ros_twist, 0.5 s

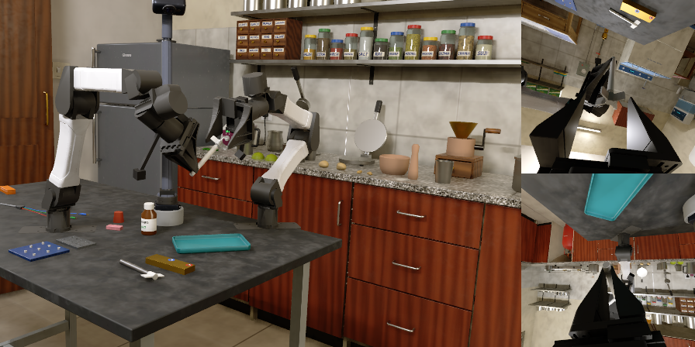R 286 50 211, -37 71 -60, -81 -56 -17, 11. L 220 123 271, 66 -70 -28, 70 70 -13, 70. Camera 1540 -62 412, -96 22 -16, 21 98 4

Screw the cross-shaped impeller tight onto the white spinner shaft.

right_twist: {linear: {x: 0.000, y: 0.000, z: 0.000}, angular: {x: 0.00, y: 0.00, z: 0.00}}
right_gripper: {position: 0.006}
left_twist: {linear: {x: 0.000, y: -0.011, z: -0.002}, angular: {x: -0.99, y: 1.19, z: 1.09}}
left_gripper: {position: 0.066}
